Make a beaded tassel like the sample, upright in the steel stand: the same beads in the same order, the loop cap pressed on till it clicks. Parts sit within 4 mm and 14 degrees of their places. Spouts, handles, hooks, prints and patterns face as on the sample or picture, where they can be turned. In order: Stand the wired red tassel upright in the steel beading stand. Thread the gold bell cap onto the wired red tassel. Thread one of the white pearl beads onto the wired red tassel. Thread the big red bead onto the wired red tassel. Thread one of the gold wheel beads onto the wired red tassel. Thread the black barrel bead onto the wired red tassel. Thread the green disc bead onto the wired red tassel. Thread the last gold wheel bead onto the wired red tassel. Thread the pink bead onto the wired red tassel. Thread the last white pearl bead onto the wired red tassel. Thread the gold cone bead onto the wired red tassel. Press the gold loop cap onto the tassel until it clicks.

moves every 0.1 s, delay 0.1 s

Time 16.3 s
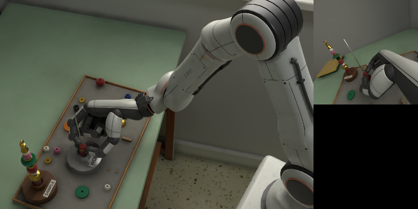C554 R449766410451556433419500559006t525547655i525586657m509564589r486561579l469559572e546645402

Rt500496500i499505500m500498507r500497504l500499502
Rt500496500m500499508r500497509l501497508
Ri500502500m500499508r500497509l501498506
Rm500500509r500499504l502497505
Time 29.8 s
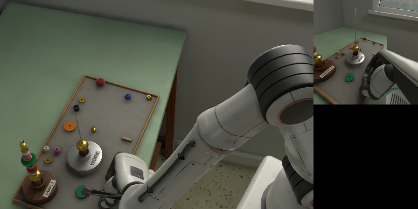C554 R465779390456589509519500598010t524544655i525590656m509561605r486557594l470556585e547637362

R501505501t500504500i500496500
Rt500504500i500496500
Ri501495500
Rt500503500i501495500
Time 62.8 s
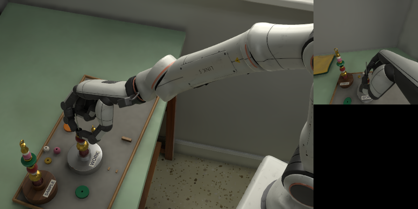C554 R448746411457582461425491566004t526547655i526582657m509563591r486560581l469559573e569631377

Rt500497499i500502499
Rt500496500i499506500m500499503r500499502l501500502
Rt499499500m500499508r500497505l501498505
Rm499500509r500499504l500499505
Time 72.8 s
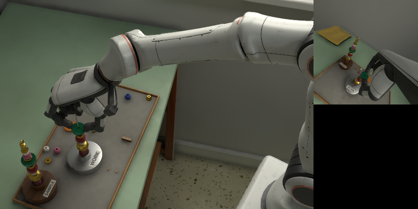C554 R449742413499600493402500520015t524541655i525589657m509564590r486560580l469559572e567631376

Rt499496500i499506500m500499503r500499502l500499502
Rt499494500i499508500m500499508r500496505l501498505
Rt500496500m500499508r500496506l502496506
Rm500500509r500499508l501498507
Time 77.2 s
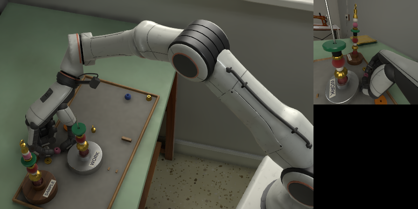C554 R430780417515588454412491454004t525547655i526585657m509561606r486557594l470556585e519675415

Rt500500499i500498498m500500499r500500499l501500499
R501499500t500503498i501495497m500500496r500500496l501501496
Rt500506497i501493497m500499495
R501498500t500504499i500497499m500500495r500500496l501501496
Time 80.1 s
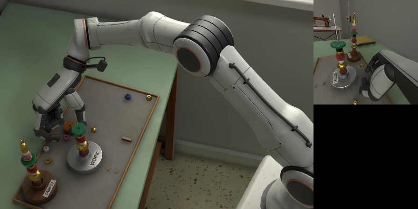C554 R434775425516587453413490451013t524541654i525590657m509562596r486558585l469558577e522675418

R488496470493497497500m500500506
R489503477495498498500m500500503r500500503l501500502
R491506487m500500502r500500503l501500502
R496505495
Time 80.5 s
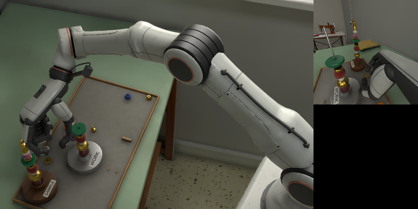C554 R430773413522582447415490448014t525542654i525591657m509562604r486559590l469558581e517679415

Rr500499502l500499501
Rl500499501
Rr500499501
Rl501499501
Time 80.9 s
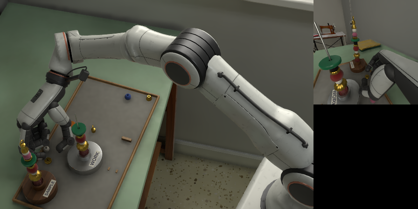C554 R428774411523581446415490448013t525542654i525592657m509562605r486558593l469557583e516681415

Rl501499501
R500500500
R498502499l501499501
R496505497
R494508496
R493510496
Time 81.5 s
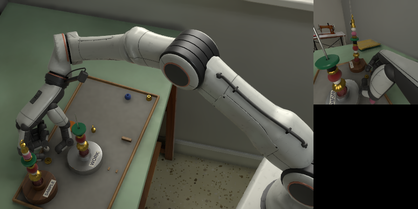C554 R427775411523581446415490448013t525542654i525592657m509562605r486557594l470555584e515682415

R496510497
R499507498t500503500i500497500
R500503499t499505500i500495500
R501502500i500495500
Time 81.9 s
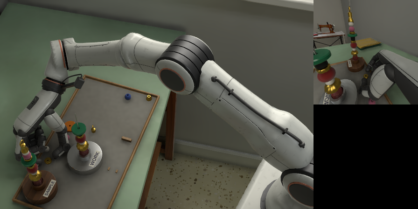C554 R425780410523581446415490448013t525542654i525591657m509562605r486557594l470555585e513686415

Rt499503500i500495500
R501501499t499502500i501495500
Rt499502500i501495500
R501500499t499503500i501494500
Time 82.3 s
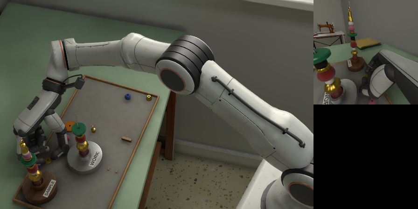C554 R425780410522581446415490449006t526546654i525585657m509562605r486557594l470555585e513686415

Rt499504500i500495499
Rt499504500i500494499
Rt499501499i500498498
R501495500t500504498i501495497m500500497r500500497l500501497
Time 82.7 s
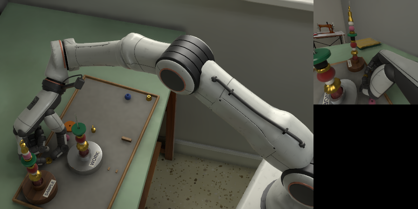C554 R425780410522581446415490448003t525547655i526581657m509562605r486557594l470555585e513686415

R502488501500501500500t500507497i501493496m500500495r500500496l501500496
R507477507500505500500t500507497i501494497r500500496l501501496
R512469513500510500500t500504498i501496498m500500495r500500496l501501496
R516463517501513501500i501497498m500500496r500500496
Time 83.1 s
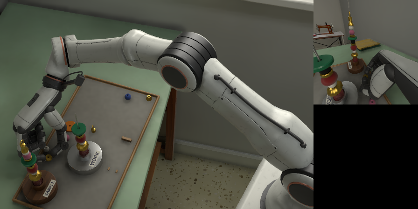C554 R426775411521581446413490451003t524547655i526580657m509562601r486557590l470556581e515681414

R517462517501515500500i501496498m500500496r500501496l500501497
R518461515500516500500t501505498m500500496r500501496l500501497
R519461511500516500500t501506498i501495498m500500496r500501496l500501497
R518462507501516500500t501507497i501494497m500500496r499501496l500501497
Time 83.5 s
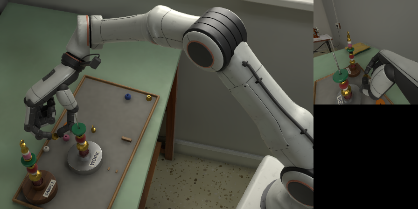C554 R432759418507582443405489472003t524547655i526580657m509562595r486558585l470558577e528662412

R518463503501516499500i501493497m500501496l500501497
R518464499500516499500t501508496r499502498
R518464496500516500500t501509496i501492496m500502498r500502498l500501499
R517465493500516500500
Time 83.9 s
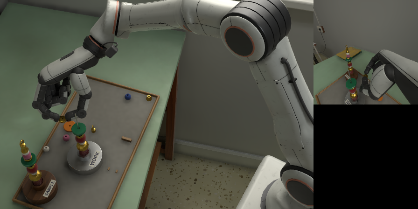C554 R439743419493582443401490497003t525547655i526580657m509563590r486559581l469559573e544646402

R517465490500516499500r500502499
R517466487500515499500
R516469485500514500500
R512477486499511500500
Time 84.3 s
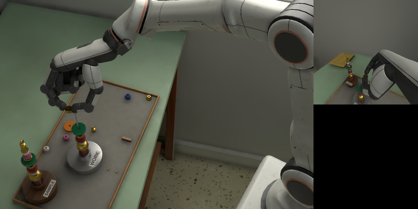C554 R445728416479582447403490522004t525547655i526581657m509564589r486561580l469560572e561634387

R509486489499508500500
R505498494500504499500
R503506497
R501506499500500500500
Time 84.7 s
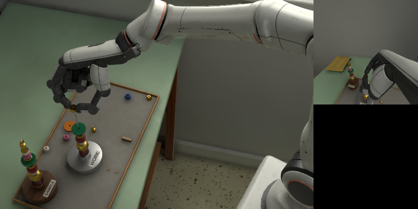C554 R449722411471581450407489536004t525547655i526581657m509564589r486561580l469560572e571631378

R501502500t501506497i501494497
Rt501505498i501496498
Rm500499501r500499501l501499501
Rm500499502
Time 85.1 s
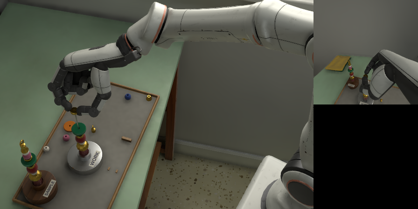C554 R449724411471581450407490536004t525547655i526581657m509564589r486561580l469560573e571631378

Rm500499503r500499502l501499502
hold
R501501500
R501502500
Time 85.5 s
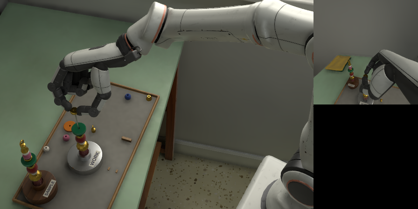C554 R449724411471582450407490536003t525547655i526581657m509563592r486560582l469558574e571631378

R501504500
R501505500
R501506500
R501508500
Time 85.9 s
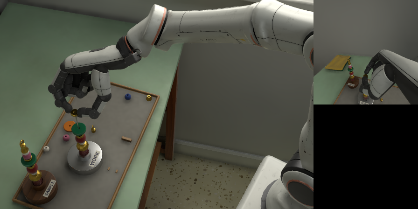C554 R449726411471581450407490536003t525547655i526581657m509563592r486560582l469558575e570631378

R501514500
R501520500
R501524500
R501523500i501495498
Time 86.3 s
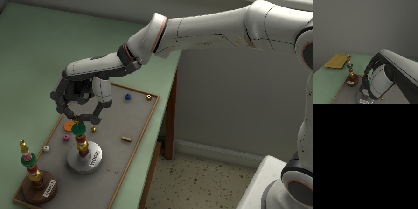C554 R449733411472582449407490535003t525547655i526581657m509563592r486560582l469558575e568632381

R501518500t501506498i501494498m500501499r499501499l500500499
R501511500t501505498i501495498
R501505500t500502499i500499499m500500499r500500499
R501501500t500499500i500501500m500499501r501499501l500500501
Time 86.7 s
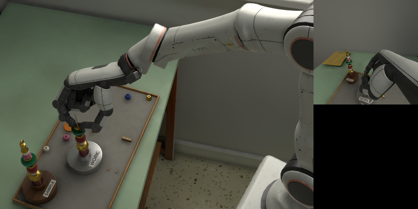C554 R449740411472581449407490536004t525547655i526580658m509564591r485561581l469558574e564633384

Rt500498500i500502500
Rt500497500i500503500
Rt500494500i499508499m500499505r500499503l501500502
Rt499496500i498508499m500499508r500498506
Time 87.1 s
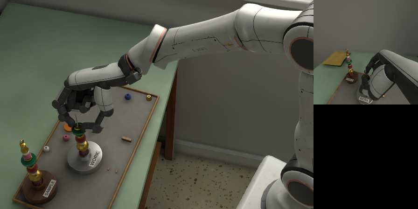C554 R449740411471581449407490536007t525545655i526583658m509563593r486559583l469558575e564633384

Rt500499500m500500509r499499505l501497505
Rm500500507r499500505l500498504
R503498503t500501500m500500503r499501504
R504497508m500500503r500500503l501500502
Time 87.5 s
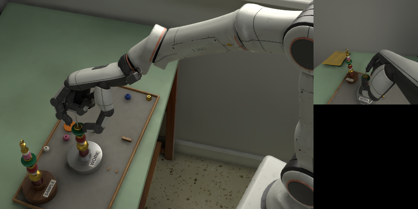C554 R449740411472581449407490536012t525543655i524591657m509562603r486558589l469556580e564633384

R505500513498499501500t500499500i500501500r500500503l501500502
R505506515496497501500r500499502l501500502
R503516515494494502500r500499502l500500503
R499526512492490503500
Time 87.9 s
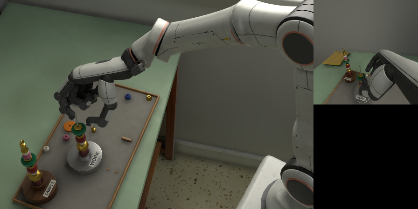C554 R451742417472579446406490533013t525542655i524592657m509562605r486558593l470556582e562634387

R494535511493489502500
R490541512496489501500
R486540512503491500500
R484537511510494499500
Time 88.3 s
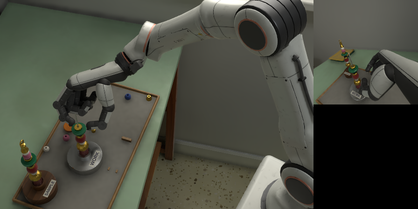C554 R448758421481574436402490518014t525542655i524592657m509562605r486557594l469556584e548645404

R483528508512497498500
R484524507512499499500
R486518505509500500500
R490512502505500500500
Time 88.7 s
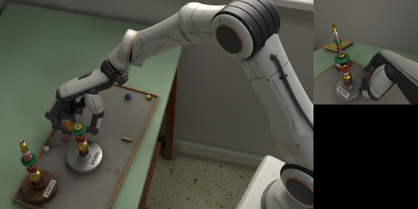C554 R441771426486584447401490510014t525542655i524592657m509562605r486557594l469556584e539652410

R495505501
hold
hold
hold
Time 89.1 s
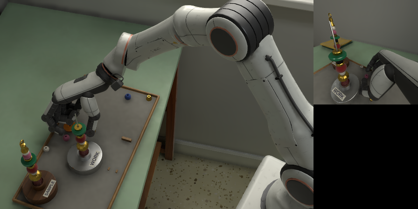C554 R438773426486585449401490510014t525542655i524592657m509562605r486557594l469556584e537654410

hold
R497502500
R494506500
R492510501
R492511501
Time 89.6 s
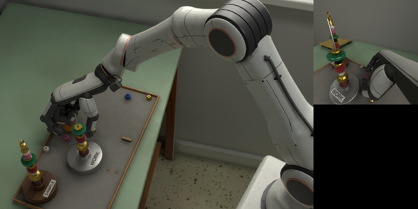C554 R437775426486585449401490510014t525542655i524592657m509562605r486557594l469556584e535655411

R496510500
R499508500t499503500i500497500
R501505500t500505500i501495500
R501502500t500505500i501494500
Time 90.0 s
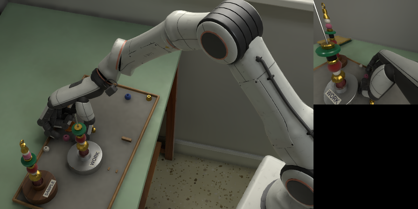C554 R434779427486585449401490510013t525542655i524591657m509562605r486557594l469556584e532659412

Ri501494500
R500500500i500494500
Rt499502500i500494500
Rt499503500i501494500
